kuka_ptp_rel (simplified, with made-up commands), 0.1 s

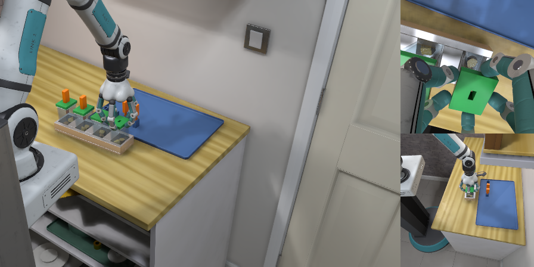R joints 1 23 119 -1 38 132, 512 -12 106, -1 -2 -100, -67 -74 2, 53, tips 0 -29 146, 36 -11 146, 20 29 146, -22 32 146, -27 -9 146. Torso joints 739. Base. Camera -540 -638 894, 79 26 -56, 36 -93 8

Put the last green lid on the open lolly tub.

PTP_REL {A1 0.11, A2 -0.39, A3 0.11, A4 0.01, A5 0.27, A6 -0.12}
GRIP(55.1)
SET_thumb({thumb_x 0.0, thumb_y -3.6, thumb_z 0.5})
SET_index({index_x 2.1, index_y -0.7, index_z 0.0})
SET_middle({middle_x 1.6, middle_y 1.8, middle_z 0.3})
SET_ring({ring_x -2.4, ring_y 3.0, ring_z 0.4})
SET_little({little_x -3.8, little_y -1.2, little_z 0.2})
